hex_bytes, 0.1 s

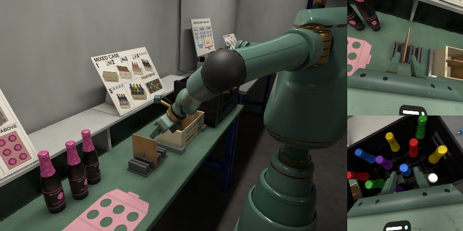R 292 345 1400, -42 79 44, 72 -1 70, 46. L -66 434 788, -57 76 32, 49 1 87, 28. Base. Camera 610, 0 41 91, 100 -1 0

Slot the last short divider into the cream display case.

80080080080080080095C805803816800800800BDE800800800
